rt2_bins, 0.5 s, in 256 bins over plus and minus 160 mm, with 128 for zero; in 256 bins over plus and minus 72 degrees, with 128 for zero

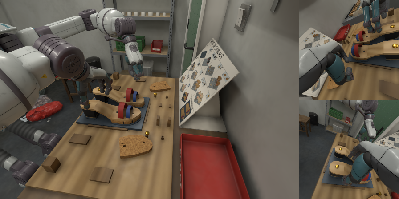R 648 16 126, -13 6 -99, 21 98 3, 83, tips 22 6 153, 30 110 155, 6 110 154. L 746 239 104, 2 0 -100, -65 76 -1, 9, tips 24 -38 133, 26 -79 135, 9 -55 92. Base. Camera 949 -414 463, -15 79 -59, 98 19 0

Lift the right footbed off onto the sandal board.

0 126 131 119 129 130 155 75 128 128 128 128 128 128 128 128 128 98 134 144 128 128 100 237 128 128 128 128 128 128 128 128 128 128 128 128
